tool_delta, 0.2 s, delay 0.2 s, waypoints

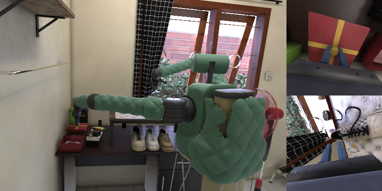R 112 274 1751, -1 71 71, 1 71 -71, 20. L -559 633 1734, 0 100 0, 15 0 -99, 24. Base. Camera 1457, 1 19 98, 100 -6 0

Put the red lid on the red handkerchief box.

R500500501499501500500 L500502451501500500476 B500500501
